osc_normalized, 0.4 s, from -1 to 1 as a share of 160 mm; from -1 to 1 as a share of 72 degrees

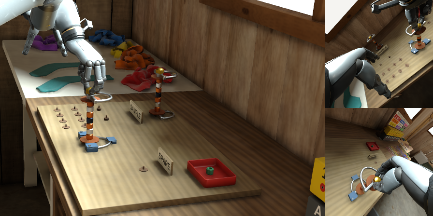R 520 53 192, -1 0 -100, 42 -91 -1, 18, tips 17 30 123, 25 64 125, 6 64 124, -13 42 57. L 441 301 240, -1 0 -100, -99 16 1, 96, tips 17 13 122, 29 -106 123, 6 -107 125, -18 -107 121. Base. Camera 116 -1359 630, 39 87 -32, 92 -39 7

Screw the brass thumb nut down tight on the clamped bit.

[-0.001, -0.002, -0.004, -0.003, -0.002, -0.255, 0.93, 0.000, 0.000, 0.000, 0.000, 0.000, 0.000, 0.000, 0.000, 0.000, 0.000, 0.000, 0.000, 0.000, 0.000, 0.000, 0.000, 0.000, 0.000, -1.00, 0.000, 0.000, 0.000, 0.000, 0.000, 0.000, 0.000, 0.000, 0.000, 0.000, 0.000, 0.000, 0.000, 0.000, 0.000]
